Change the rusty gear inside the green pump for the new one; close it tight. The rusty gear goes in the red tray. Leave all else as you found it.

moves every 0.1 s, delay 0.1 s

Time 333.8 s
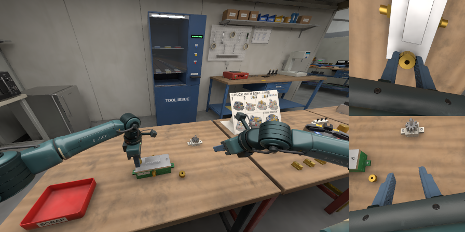C528 R550584343473574561591500541043e629546270 L459609344500600500529500404028e410555288

L501500501499444500500
L501500502499444500500
L501500502500444501500
L501500502500444501500
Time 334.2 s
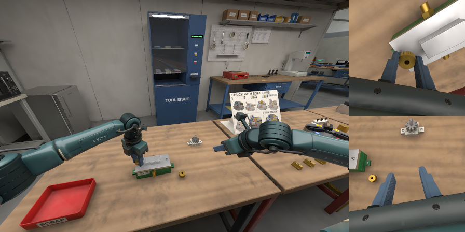C528 R550584343473574561591500541043e629546270 L459609344500600500590500457028e410556288

L501500502500444501500
L500500502500444501500
L500500502500444501500e503508500
L500500502500444501500
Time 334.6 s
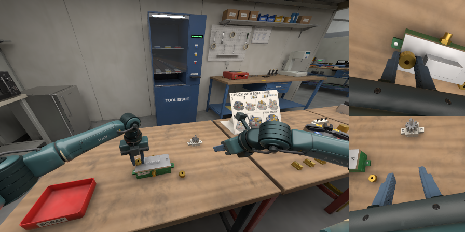C528 R550584343473574561591500541043e629546270 L460608344500600500593500538028e410557288

L500500502499445501500
L500500502499445501500
L500500501499444501500
L499500501499444501500
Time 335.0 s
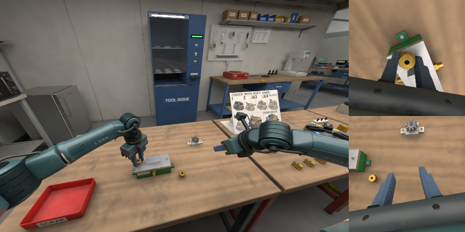C528 R550584343473574561591500541043e629546270 L460608344501600500535500594028e411560288

L499500501499444501500
L500500501499448501500
L500500501499467501500
hold
